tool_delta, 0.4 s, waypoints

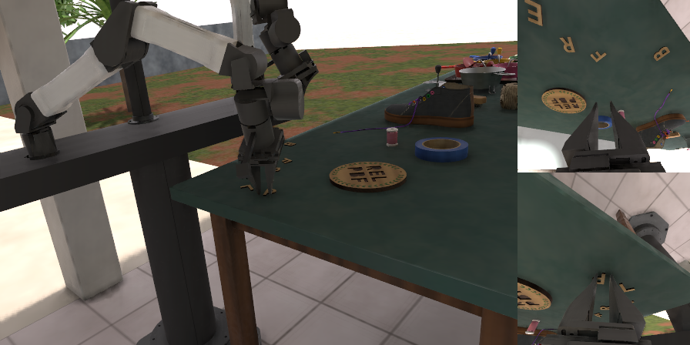R -22 322 793, 10 93 34, -96 0 28, 21. L 65 216 1000, 43 90 -6, 7 3 100, 21. Camera 335, -3 34 94, 99 10 0

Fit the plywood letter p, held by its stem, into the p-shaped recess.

R500500500500500500479 L500500500
